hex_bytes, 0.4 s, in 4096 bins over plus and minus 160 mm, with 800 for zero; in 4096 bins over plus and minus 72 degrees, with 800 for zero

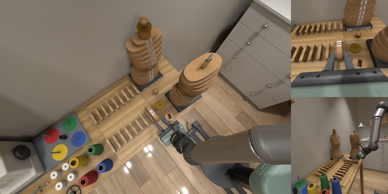R 61 679 110, -49 59 64, 79 0 61, 26. Base. Camera 756, -2 94 34, 100 2 0

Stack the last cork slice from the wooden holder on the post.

80380399D800800800C2B800800800
